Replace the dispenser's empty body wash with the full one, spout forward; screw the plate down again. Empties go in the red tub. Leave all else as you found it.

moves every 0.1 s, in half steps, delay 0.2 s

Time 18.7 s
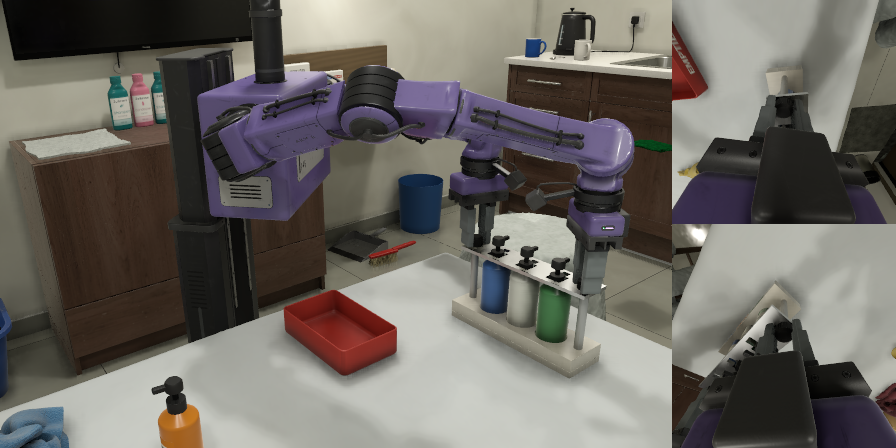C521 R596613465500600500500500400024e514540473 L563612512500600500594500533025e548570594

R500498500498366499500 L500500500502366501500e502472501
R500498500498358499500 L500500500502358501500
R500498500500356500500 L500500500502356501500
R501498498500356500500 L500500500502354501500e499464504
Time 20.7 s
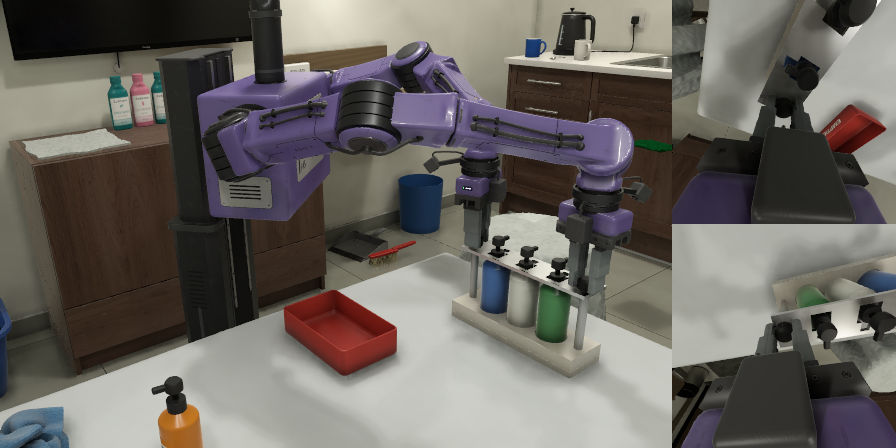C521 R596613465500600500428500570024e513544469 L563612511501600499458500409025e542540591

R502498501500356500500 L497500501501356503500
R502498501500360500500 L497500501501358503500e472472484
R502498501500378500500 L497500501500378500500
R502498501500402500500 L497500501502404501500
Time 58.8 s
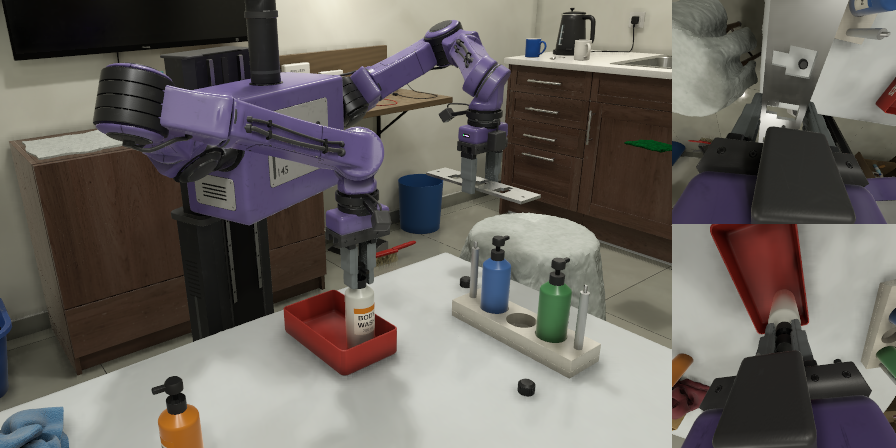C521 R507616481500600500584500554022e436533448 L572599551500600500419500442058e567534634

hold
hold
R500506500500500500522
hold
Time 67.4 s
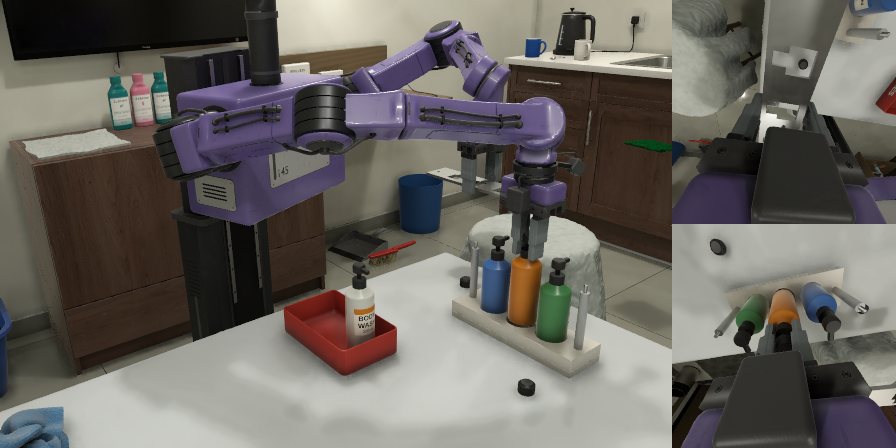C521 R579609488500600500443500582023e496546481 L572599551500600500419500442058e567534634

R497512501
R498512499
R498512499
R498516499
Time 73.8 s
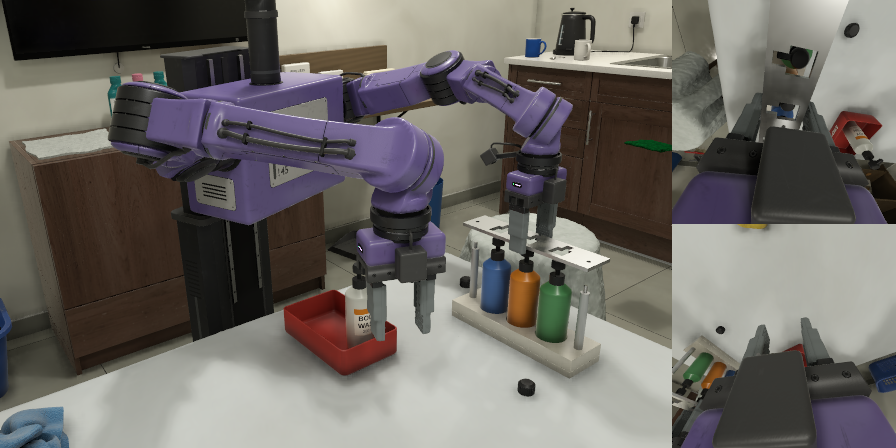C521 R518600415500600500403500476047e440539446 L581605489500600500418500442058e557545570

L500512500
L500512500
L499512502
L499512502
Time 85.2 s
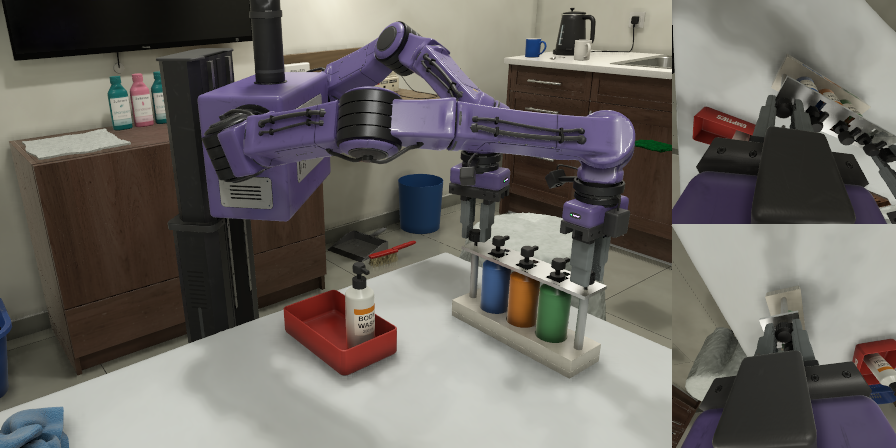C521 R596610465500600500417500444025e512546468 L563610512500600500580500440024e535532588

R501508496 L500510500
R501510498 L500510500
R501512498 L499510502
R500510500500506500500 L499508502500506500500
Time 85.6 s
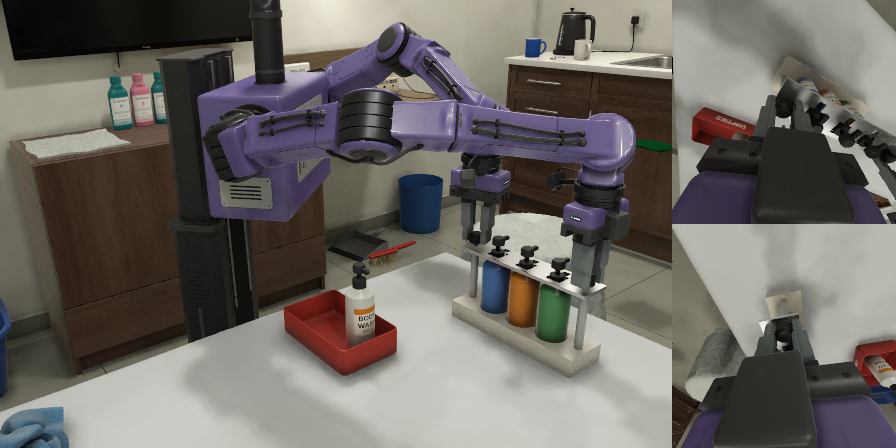C521 R596611465500600500417500444025e513547468 L563611512500600500580500440024e535532587

R500506500500518500500 L499506502500516500500
R500504500500536500500 L499506502500534500500
R500504500500556500500 L499506502500556500500
R500504500500582500500 L499506502500582500500e521518512
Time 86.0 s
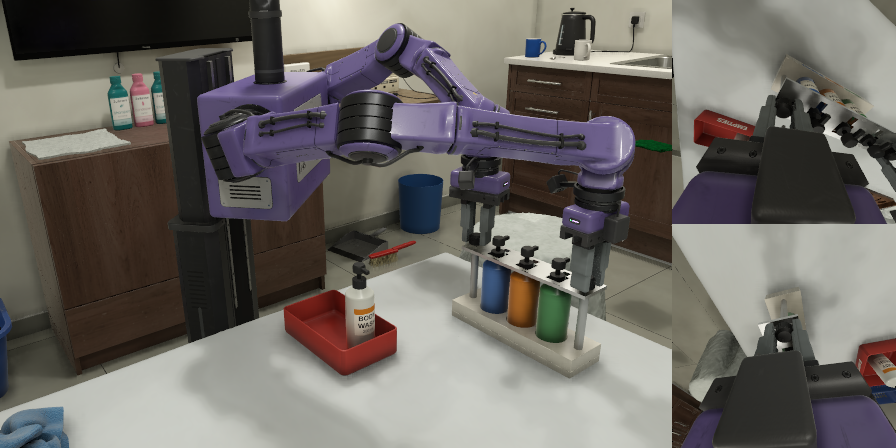C521 R596612465500600500415500448025e513547468 L563612512500600500577500436024e535533587

R500504500500608500500 L499506502500608500500
R500504500500628500500 L499506502500626500500
R502504501500638500500 L499506502500638500500e529532521
R502504501500642500500 L499506502500642500500
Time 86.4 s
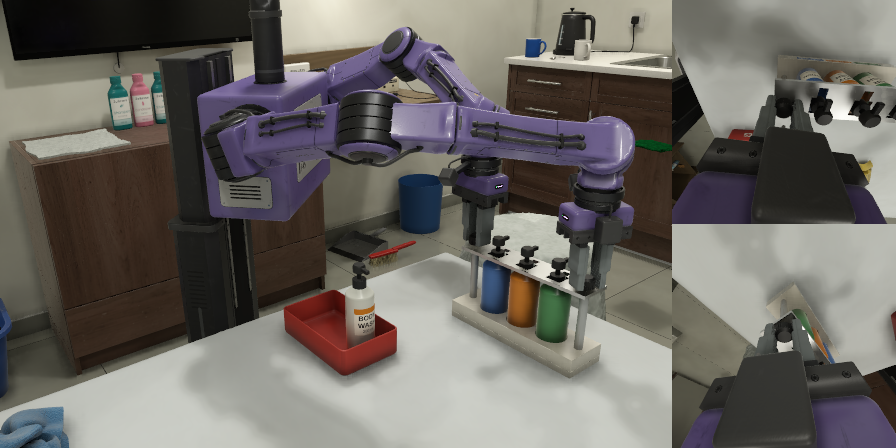C521 R596612465500600500400500492025e513547468 L563612512500600500541500409024e538535589

R502504501500642500500 L499506504500644500500
R502504501500642500500 L499506504500644500500e526536516
R502504501500642500500 L499506504500642500500
R503504499500642500500 L499506504500642500500
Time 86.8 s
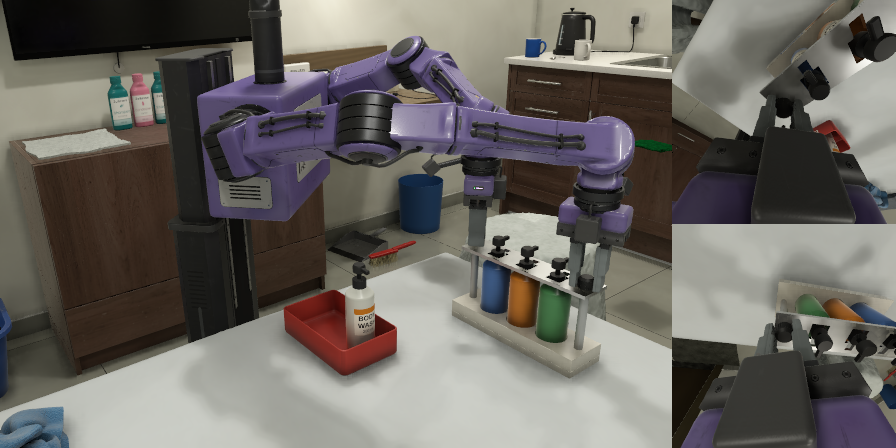C521 R596612465500600500424500565025e513547468 L563612511501600500464500407024e542540591

R503504499500642500500 L499506504500642500500e521540512
R503504499500644500500 L499506504502644501500
R503504499500644500500 L500506506502644501500
R503504499500644500500 L500506506502644501500e514542507
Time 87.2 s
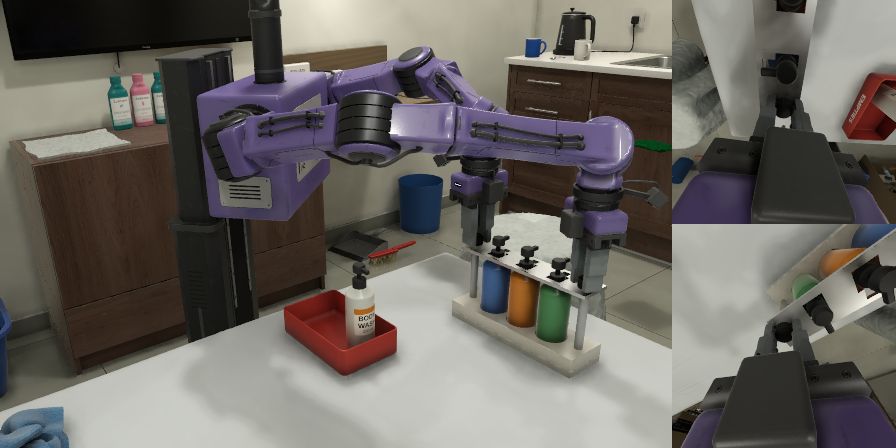C521 R595612465500600500493500600025e512547467 L563612511501600499408500461024e545545593

R503504499500642500500 L500506506502642501500
R503504497500642500500 L500506506500642500500e513542507
R503504497500642500500 L502506507501642498500
R503504497500644500500 L502506505501644498500e508542507
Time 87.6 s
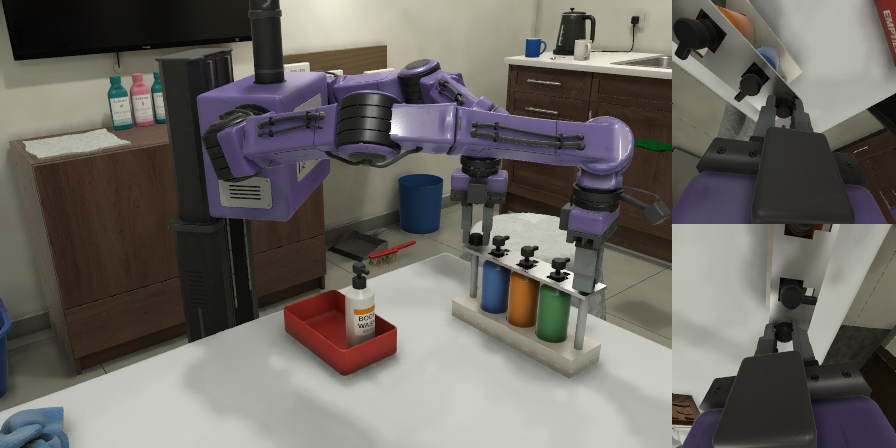C521 R596612465500600500567500574025e512547467 L563612511500600499408500539024e547551594

R503504497498644499500 L502506505501644498500
R503504497498644499500 L502506505501642498500e506542502
R501504496498642499500 L502506505500642500500
R501504496500642500500 L502506505500642500500e504542501
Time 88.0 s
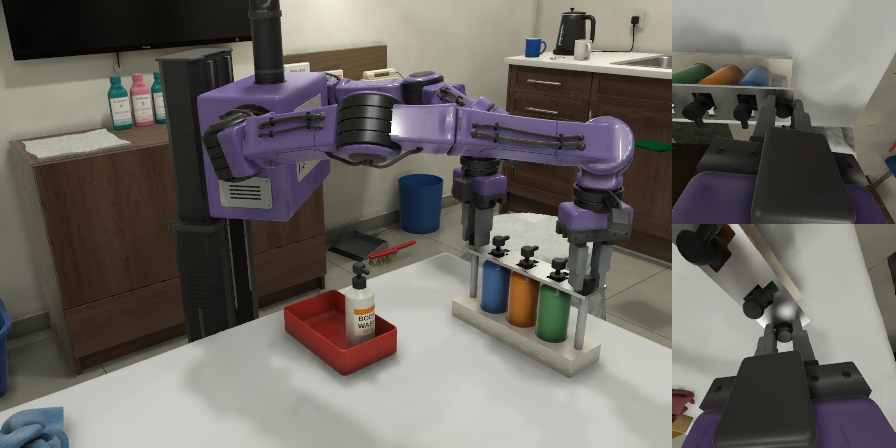C521 R596612465500600500600500503025e513548467 L563612511500600500464500593024e548557594

R501504496500642500500 L503506503500642500500
R501504498499644502500e500502500 L503506503500642500500e500540500
R501504498499644502500 L503506503500642500500
R501504498499632502500 L503506503498632499500e500534500
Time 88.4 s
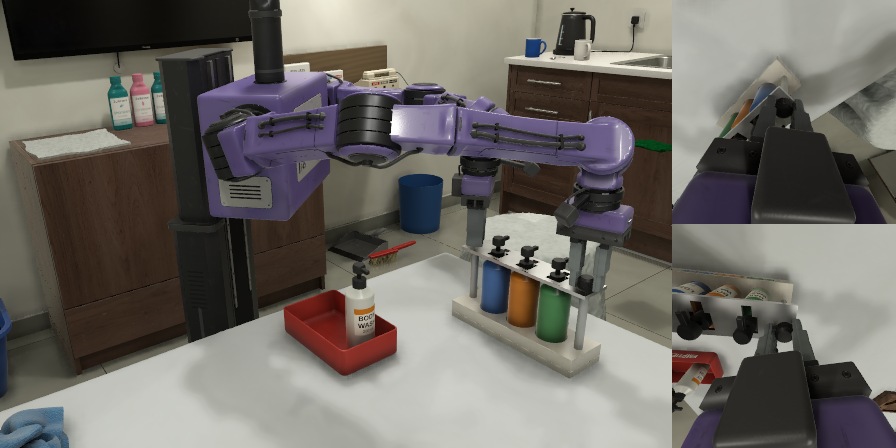C521 R596612465500600500572500431025e513548467 L563612512500600500542500591024e549563594

R501504498500610500500 L501506503498610499500
R501504498500578500500 L501506503500578500500
R501504498500544500500 L501506503500544500500
hold
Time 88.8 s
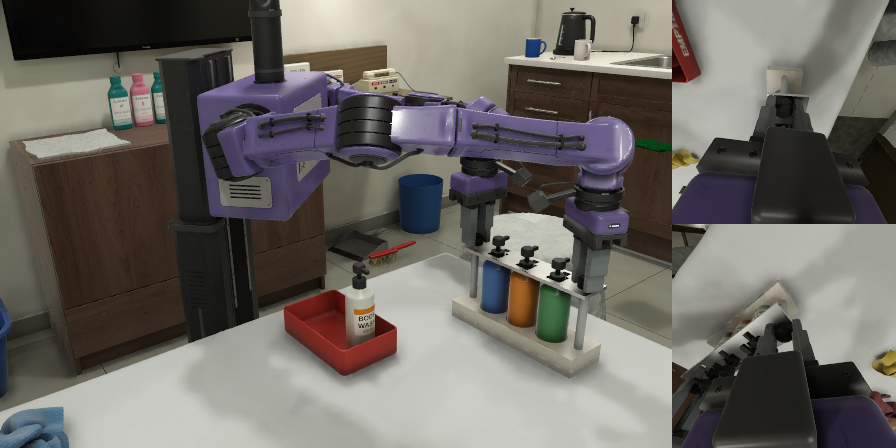C521 R596612465500600500510500401025e513548467 L563612512500600500590500543024e548568594

hold
hold
hold
R500500500 L500500500
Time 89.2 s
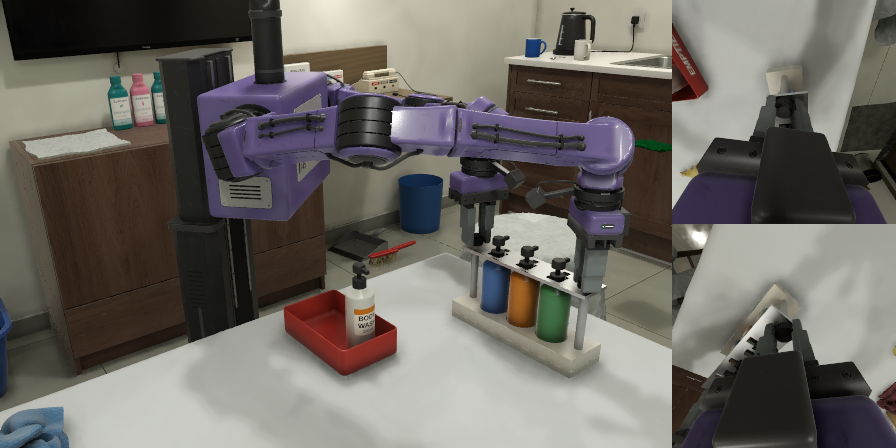C521 R596612465500600500497500400025e513548467 L563612512500600500595500530024e548569594

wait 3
R500502500500478500510 L502502501500478500510
R500504500500452500500 L502504501500452500500
R498504499500414500500 L501504503500414500500e504486501
R498502499499386502500 L499502502500386500500
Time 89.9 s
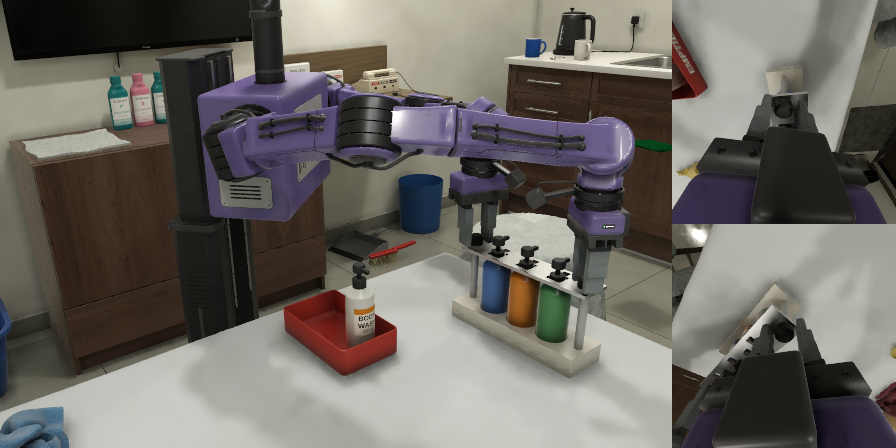C521 R596613465500600500507500400035e512548467 L563612512500600500592500539034e548568594

R498500499499366502500 L499500502500368500500
R500498500500358500500 L500500500500360500500e501466503
R500498500500356500500 L500498500499356502500
R500498500500356500500 L500498500499356502500e499468502
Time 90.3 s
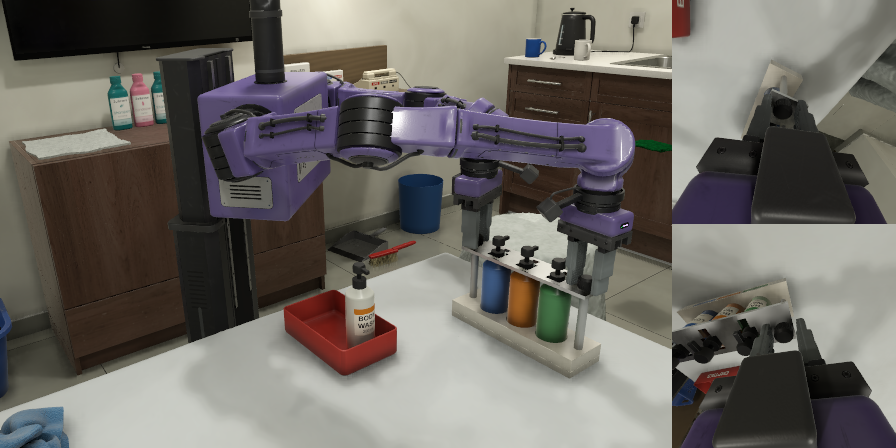C521 R596613465500600500561500421035e513548467 L563612512501600500555500583034e549565595

R500500500500356500500 L500500500501356503500
R500498500500356500500 L500500500501356503500e495466496
R502498501500356500500 L500498500502356501500
R500498500500356500500 L500498500500356500500e495466496
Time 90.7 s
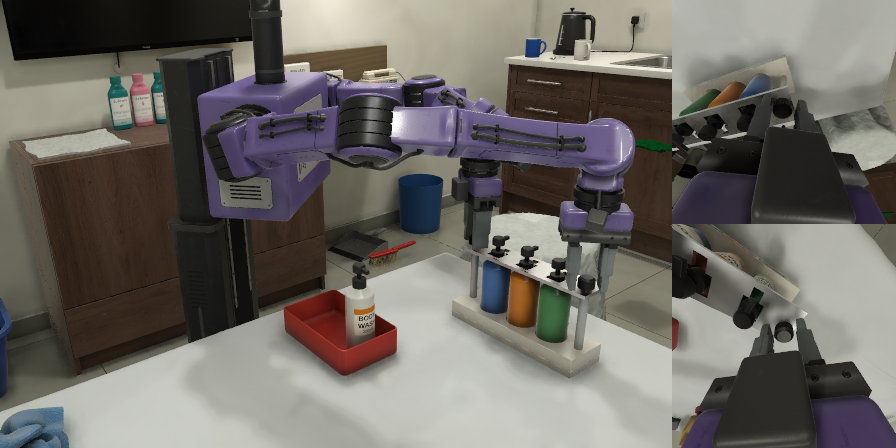C521 R596613465500600500600500490035e513548467 L563612512500600500477500597034e549559595

R500500500500356500500 L500498500500356500500
R500500500500354500500 L500498500500356500500
R500498500500354500500 L500498500500358500500e489464494
R500498500500354500500 L500498500500358500500
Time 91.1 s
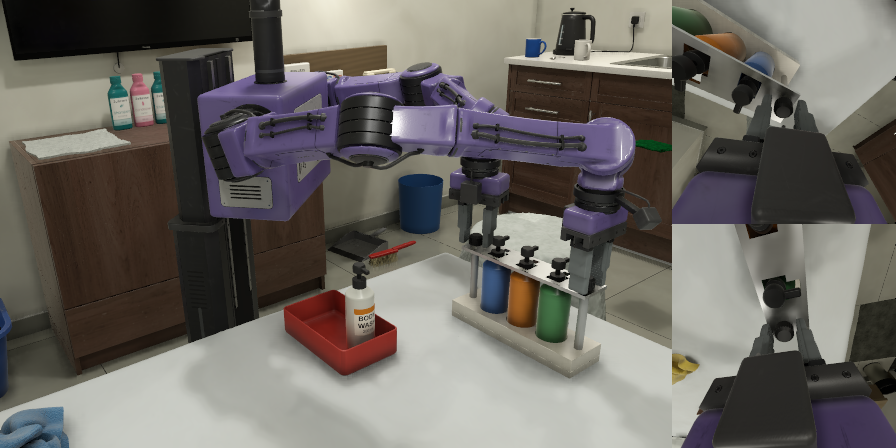C521 R596613465500600500568500573035e513548467 L563612512500600500409500541034e547551594

R500498500500356500500 L500500500499358502500e487468493
R500498500500356500500 L500498500499356502500
R499498502500356500500 L500498500499356502500e485468488
R499498502500356500500 L500498500502356501500
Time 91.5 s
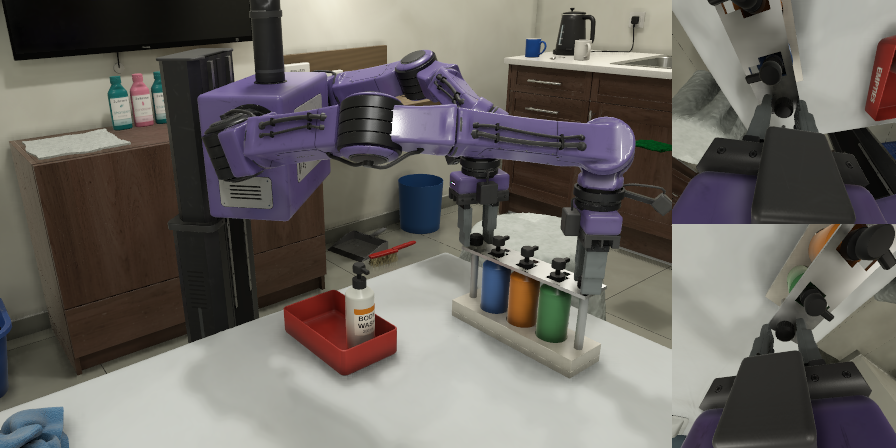C521 R596612465500600500503500600035e513548467 L563612512500600500404500472034e546547593

R500500500502356501500 L500500500502356501500
R500500500502356501500 L500500500500356500500e477466487
R500500500500354500500 L500498500500356500500
R500498500500354500500 L500498500500360500500
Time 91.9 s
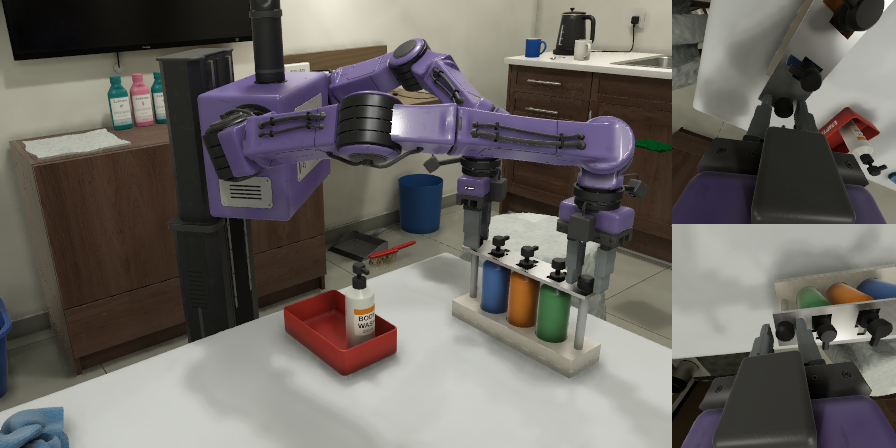C521 R596612465500600500429500571035e512547467 L563612512500600500455500411034e542541591

R500498500500354500500 L502498501500380500500e479476488
R500498500500360500500 L500498500500404500466
R500500500500378500500 L500500500500438500500
R499500502500404500465 L499500502500470500500
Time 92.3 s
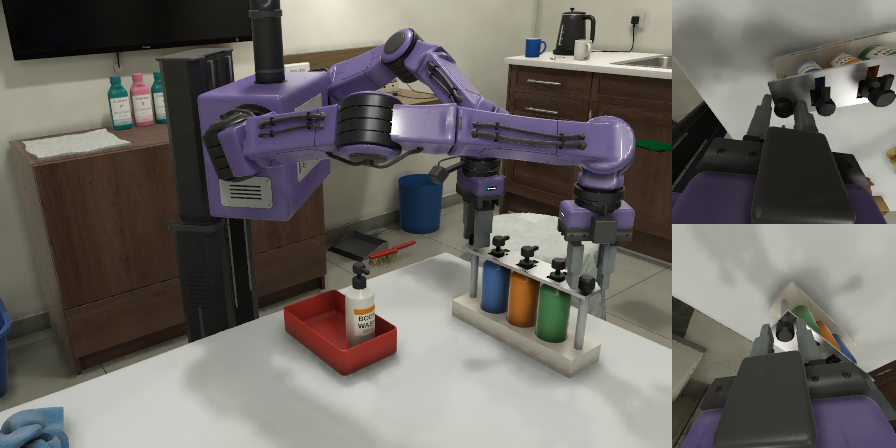C521 R596612465500600500400500496035e513547467 L563612512500600500528500404034e538536589

R500500500500438500500 L500500500500510500500
R500500500500470500500 L500500500500544500500
R500500500500508500500 L500500500500584500500e519520513
R500500500500544500500 L500500500500616500500
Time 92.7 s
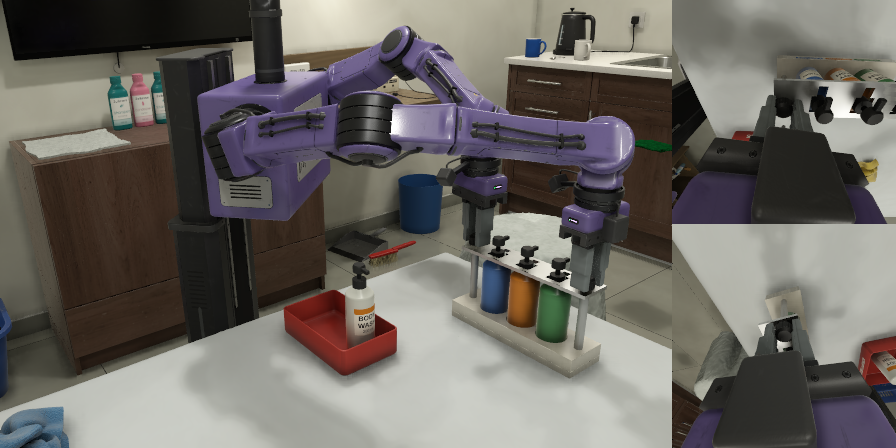C521 R596612465500600500415500447024e512547467 L563612512500600500542500409024e537534588

R500500500500584500500 L500500500500634500500
R500500500500616500500 L499500502500642500500e528534516
R500500500500634500500 L499500502500644500500
R500500500500642500500 L499500502500644500500
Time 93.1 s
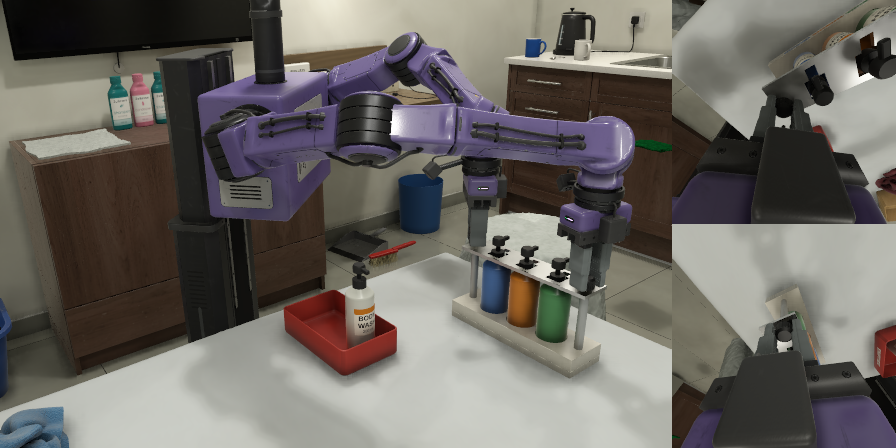C521 R596612465500600500404500471024e512547467 L563612512500600500481500402024e540538590

R502500501500644500500 L499500502500646500500e521538512
R502500501500644500500 L499500502500646500500
R502500501500646500500 L499500502500646500500e519542511
R502500501500646500500 L499500502500644500500
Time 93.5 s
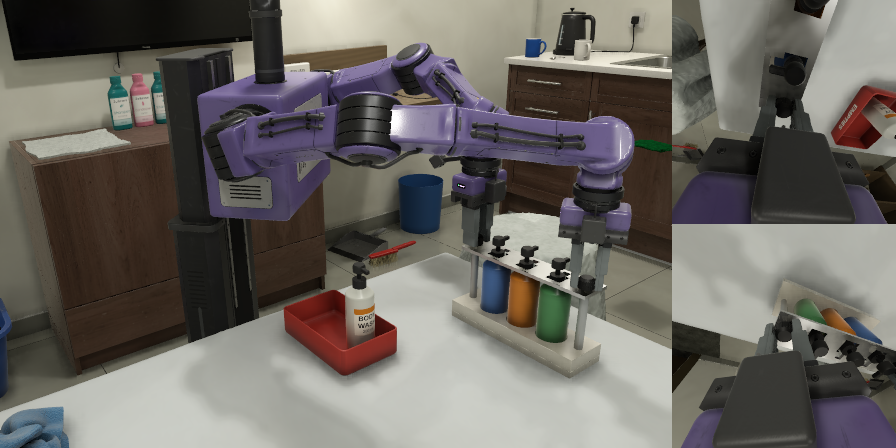C521 R596612465500600500412500548024e512547467 L563612511500600500415500447024e544543592

R503500499500646500500 L499500502500644500500
R503500499500644500500 L499500502500644500500e513540507
R503500499500644500500 L499500502500646500500
R503500499500646500500 L501500503500646500500
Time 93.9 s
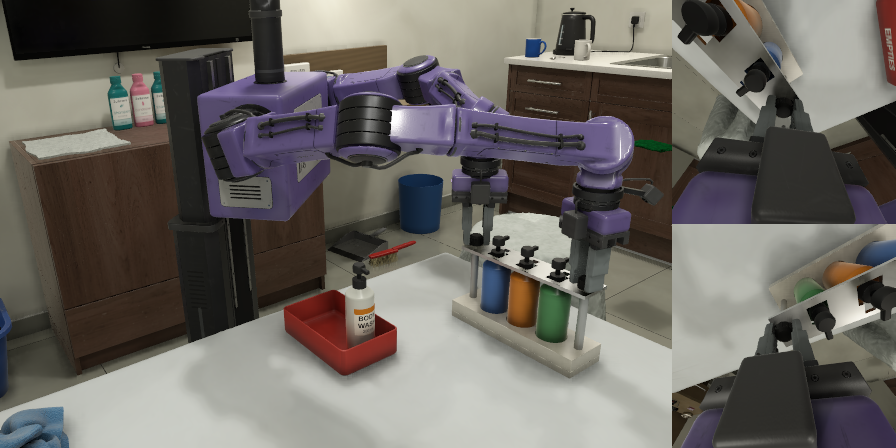C521 R596612465500600500486500599024e512548467 L563612511500600500407500536024e547551594

R503500499500646500500 L501500503500646500500e507538505
R503500499498646499500 L501500503500644500500
R503500499498646499500 L501500503498644499500e507542505
R503500497498646499500 L501500503498644499500
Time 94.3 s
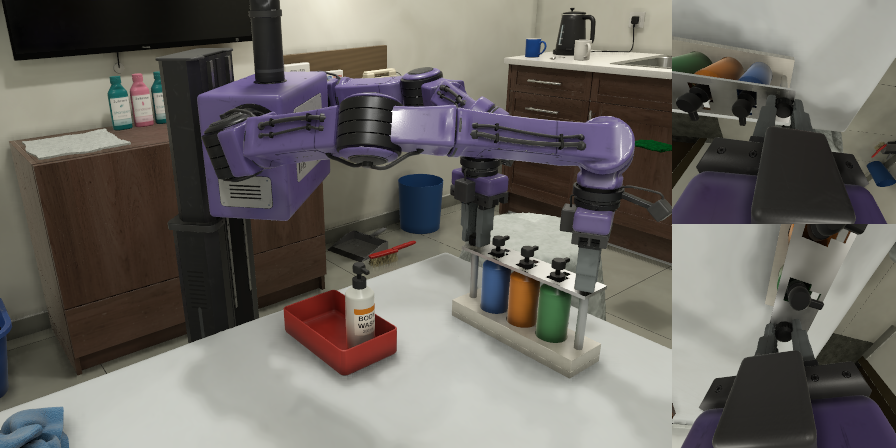C521 R596612465500600500555500584024e512548467 L563612511500600500454500589024e548555594

R503500497498646499500 L502500501498646499500e504542501
R503500497498644499500 L502500501498646499500
R501500496498644499500e502498501 L502500501498646499500e499538497
R501500496498644499500 L502500501500644500500
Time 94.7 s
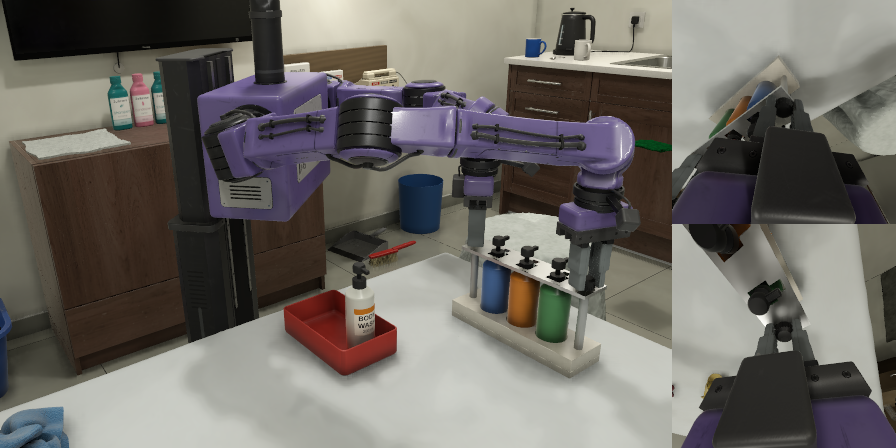C521 R596612465500600500599500517024e513548467 L563612512500600500533500594024e549561594

R501500496498646499500 L502500501500644500500e496536494
R501500498500646500500 L502500501500642500500
R501500498500646500500 L500500500500622500500
R501500498500642500500 L500500500500596500500e495522496
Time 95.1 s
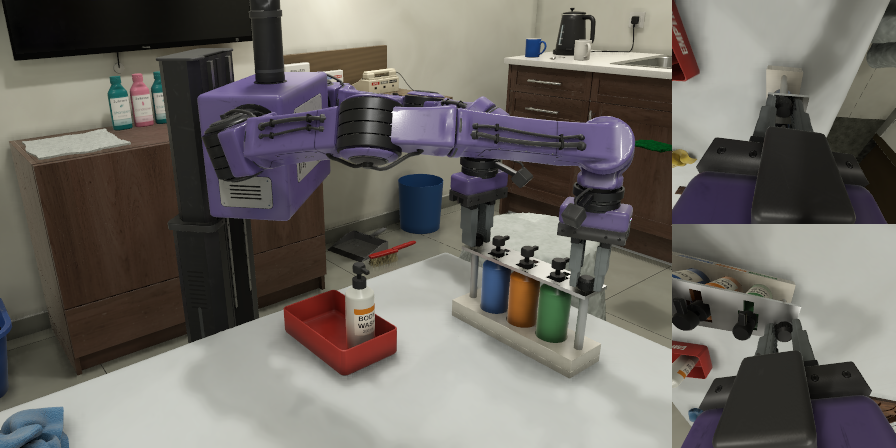C521 R596612465500600500580500440024e512548467 L563612512500600500591500540024e548567594

R501500498500622500500 L500500500500560500500
R501500498500596500500
R501500498500560500500
hold
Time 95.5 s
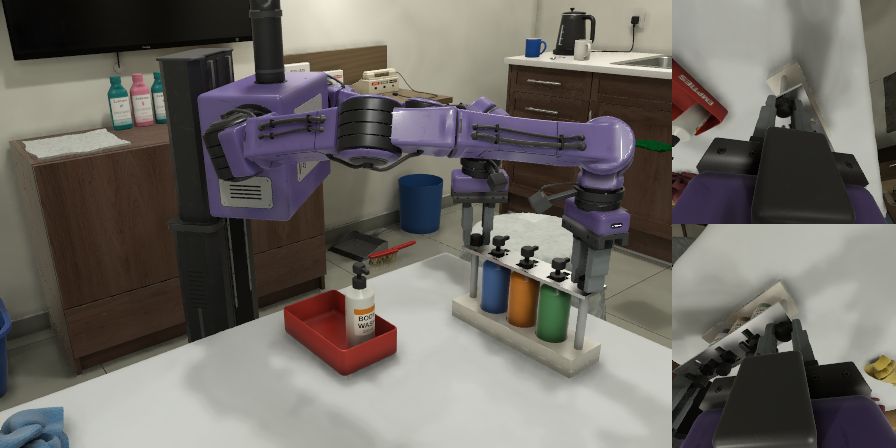C521 R596612465500600500516500401024e512548467 L563612512500600500599500490024e547571593

hold
hold
hold
R501500498498478499510 L500500500499478502510
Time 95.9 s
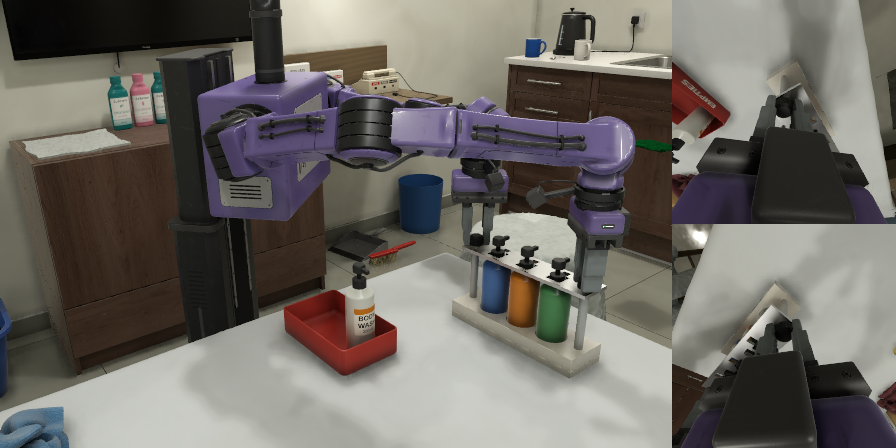C521 R596612465500600500497500400024e512548467 L563612512500600500599500487024e547571593

R501500498498452499500 L500500500499452502500
R501500498498414499500 L500500500500414500500e504482506
R499500502500384500500 L500500500500386500500
R499500502499366502500 L500500500500366500500e504476506
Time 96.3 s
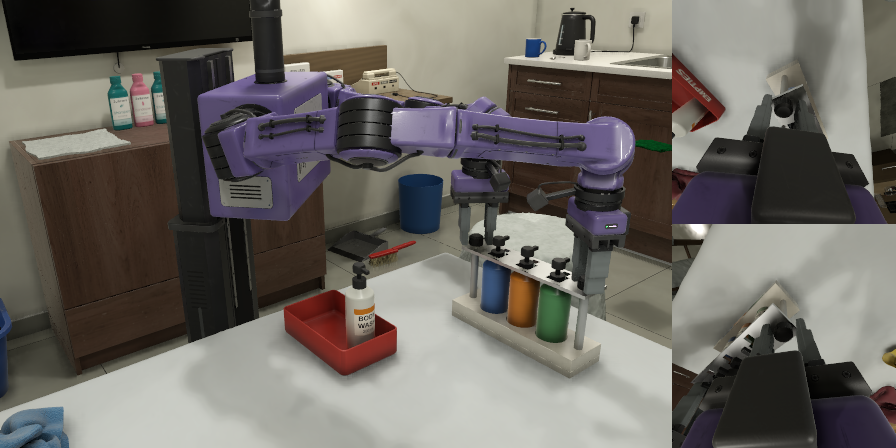C521 R596612465500600500512500401034e512548467 L563612512500600500600500502034e548571593

R499500502499358502500 L500500500500360500500
R500500500500356500500 L500500500500356500500e505470504
R500500500500354500500 L500500500500356500500
R498498499500354500500 L500498500500356500500e501464504
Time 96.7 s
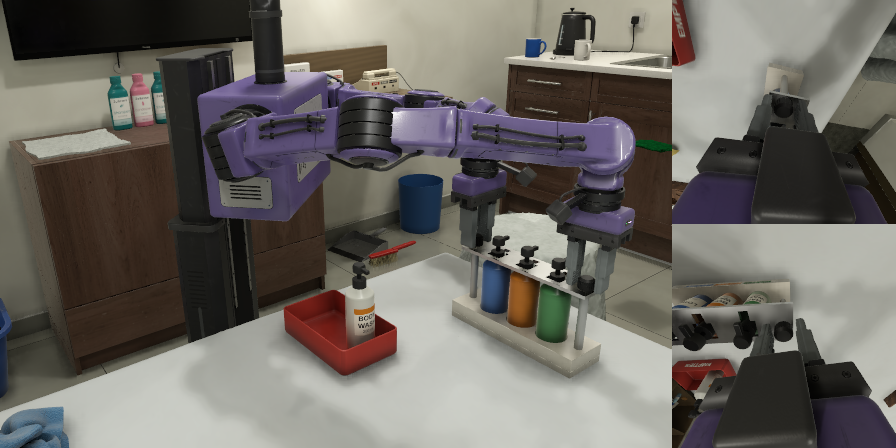C521 R596612465500600500576500434034e513548467 L563612512500600500573500569034e548566594

R500500500500356500500 L499498502500356500500
R500498500500356500500 L499500502501356503500e498468499
R500500500500356500500 L499500502501354503500
R500500500500356500500 L500500500499354502500e496468499
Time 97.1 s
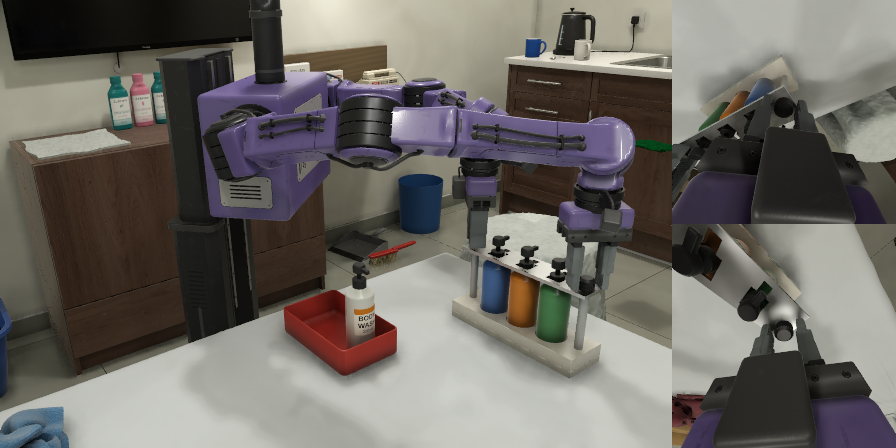C521 R596612465500600500599500511034e512548467 L563612512501600500500500600034e549560594

R500500500500356500500 L502498501500356500500
R500498500500356500500 L500498500500356500500e494466500
R500498500500354500500 L502498501502356501500
R500500500500354500500 L500500500502356501500e489468496
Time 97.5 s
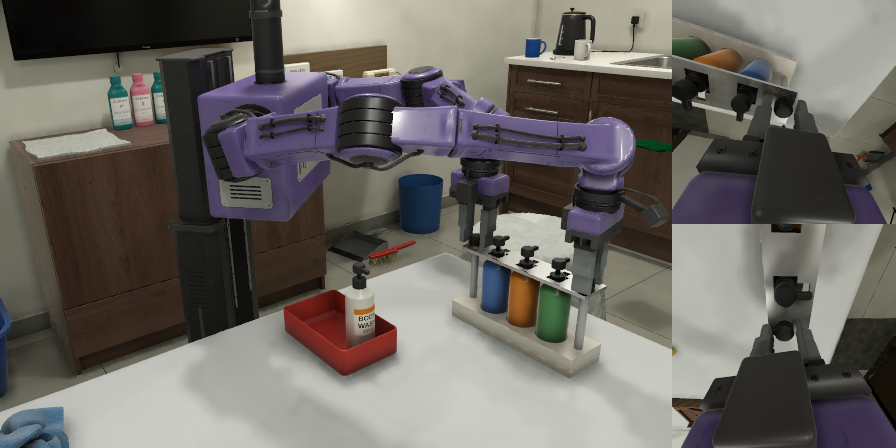C521 R596612465500600500552500585034e513548467 L563612512500600500420501560034e548553594

R500500500500354500500 L500500500502356501500
R500500500500356500500 L498500499500356500500
R500500500500356500500 L500500500500356500500e484462492
R499498502500356500500 L500498500500356500500
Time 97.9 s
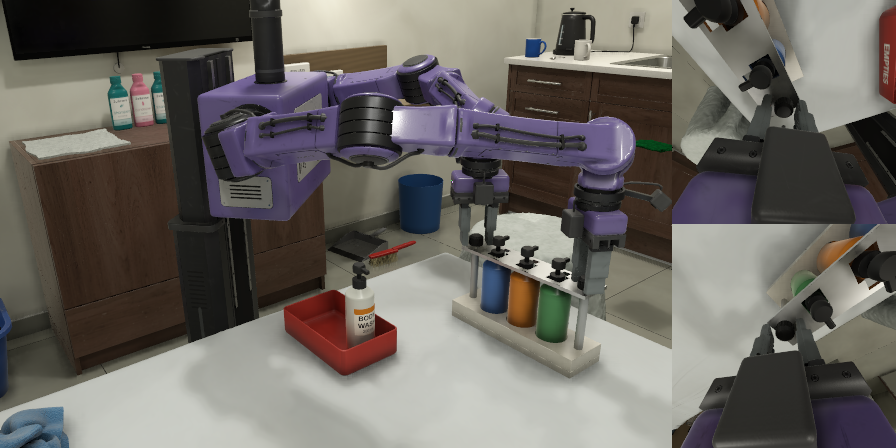C521 R596612465500600500473500596034e513548467 L563612512500600500402500482034e546547593

R500498500500356500500 L499500502499356502500e484468492
R500500500500356500500 L500500500499356502500
R500500500500356500500 L500500500500354500500e478468490
R500500500500354500500 L500498500500356500500
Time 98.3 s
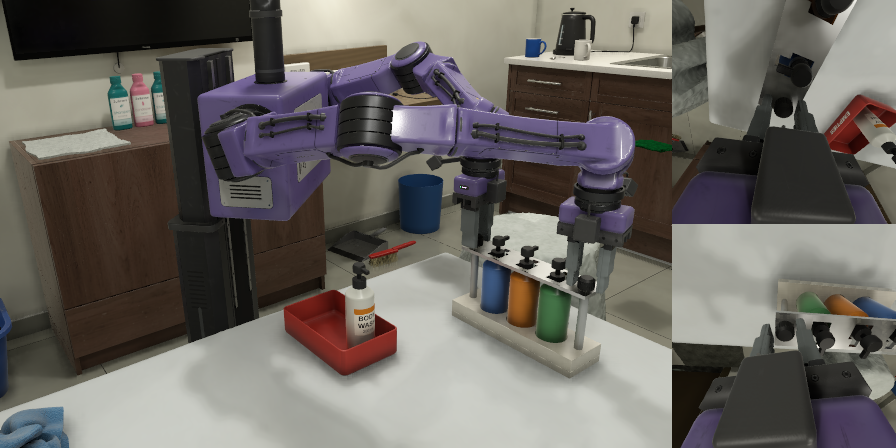C521 R596612465500600500416500555034e513548467 L563612512500600500437500422034e543542592

R499498502500358500500 L500498500500360500500e477470487
R499500502500378500500 L502498501500378500500
R499500502499404502466 L500500500500404500466
R500500500499438502500 L502500501500438500500
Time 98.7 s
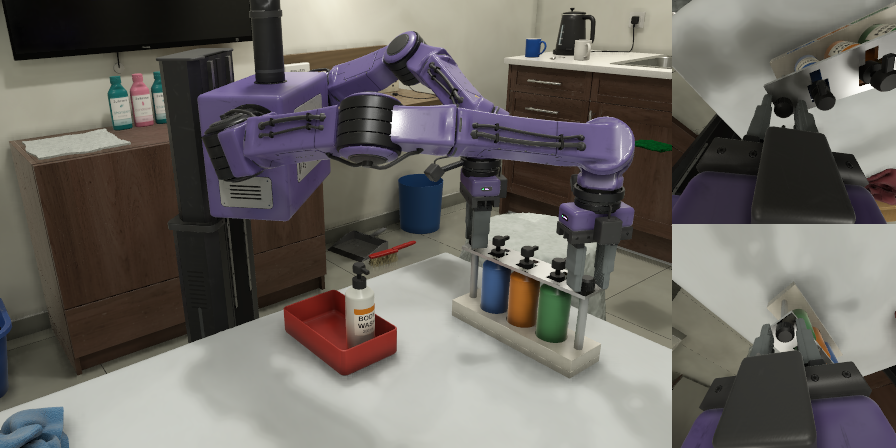C521 R596612465501600500405500469034e512548467 L563612512500600500521500402034e539536589

R500500500500470500500 L500500500500470500500
R500500500500508500500 L500500500500508500500
R500500500500544500500 L500500500500544500500
R500500500500584500500 L500500500500584500500e521520514
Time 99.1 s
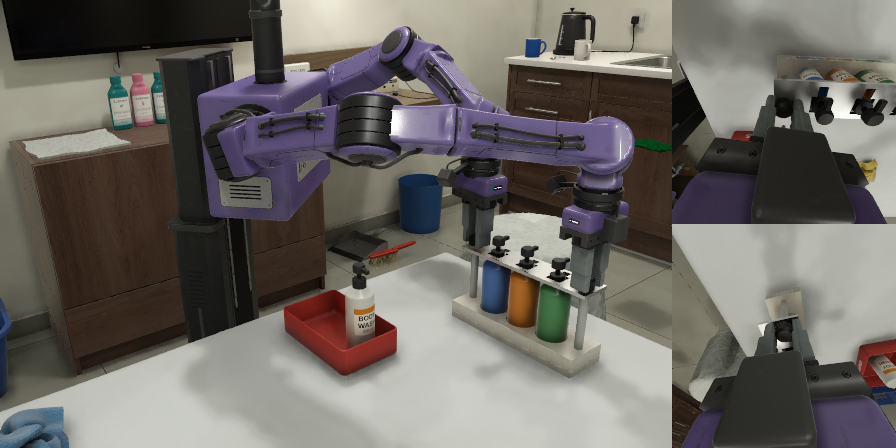C521 R596612465500600500416500446025e512548467 L563612512500600500546500411025e537535588

R500500500500614500500 L500500500500616500500
R500500500500634500500 L500500500500634500500
R500500500500642500500 L499500502500642500500e526534516
R502500501500644500500 L499500502500644500500
